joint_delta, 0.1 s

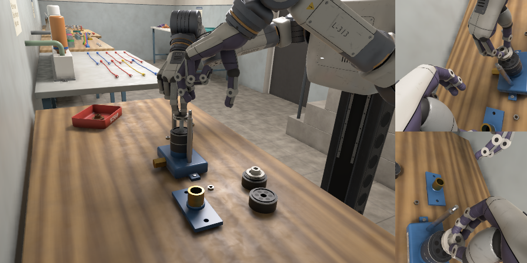R joints 72 22 -57 76 68 -72 -2, 673 -52 913, 1 2 -100, 69 72 2, 12, tips 16 33 124, 24 60 125, 6 60 125, -10 43 56, -22 42 51. L joints 78 16 -39 55 69 -87 -30, 709 110 988, 0 0 -100, -54 84 0, 64, tips 15 -7 124, 24 -86 126, 6 -86 125, -10 -40 66, -21 -39 59. Torso joints 593. Base. Camera 1021 542 1136, -51 -77 -38, -84 55 3

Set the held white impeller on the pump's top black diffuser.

R499500500499500500499489t501516495i499493498m500494497r500500500l500500500 L500500500499500500499501t501500500i500500500m500500500r500500500l501500500 B500500500
